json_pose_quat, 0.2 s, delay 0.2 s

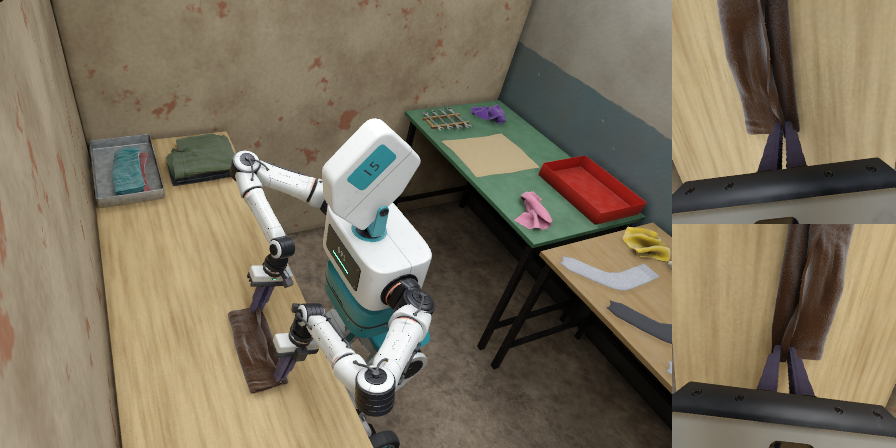R 359 -121 833, 29 -1 -96, 95 -5 29, 14. L 380 140 833, 29 -1 -96, -96 5 -29, 7. Base. Camera 717 876 2134, -39 -64 -66, -89 43 11
{"right": {"position": [0.359, -0.121, 0.833], "rotation": [0.107, 0.716, 0.682, 0.102], "gripper": 0.014}, "left": {"position": [0.380, 0.140, 0.833], "rotation": [0.101, -0.682, 0.717, -0.105], "gripper": 0.007}, "base": [0.000, 0.000, 0.000]}

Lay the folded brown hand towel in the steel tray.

{"right": {"position": [0.348, -0.121, 0.834], "rotation": [0.066, 0.721, 0.687, 0.063], "gripper": 0.034}, "left": {"position": [0.369, 0.141, 0.834], "rotation": [0.063, -0.686, 0.721, -0.066], "gripper": 0.034}}
